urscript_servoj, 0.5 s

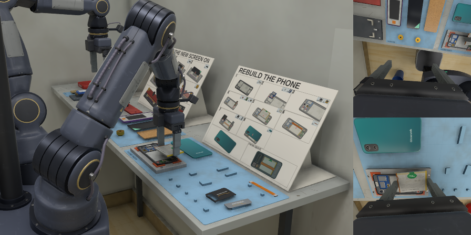R joints -27 44 8 94 -27 58 50, 436 18 51, 0 0 -100, 2 -100 0, 78. L joints -5 -3 -11 96 -21 85 -5, 355 346 241, 0 0 -100, 0 -100 0, 110. Torso joints 508. Base. Camera -146 -949 515, 51 80 -31, 85 -53 0
servoj([-0.4730, 0.7642, 0.1376, 1.6323, -0.4637, 1.0064, 0.8675]) # right
rq_move(74) # right
servoj([-0.0888, -0.0473, -0.2002, 1.6748, -0.3594, 1.4791, -0.0840]) # left
rq_move(0) # left
set_torso([0.508])
set_base([0.000, 0.000, 0.0000])

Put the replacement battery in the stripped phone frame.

servoj([-0.5517, 0.8126, 0.1203, 1.6412, -0.4483, 0.9625, 1.0139]) # right
rq_move(88) # right
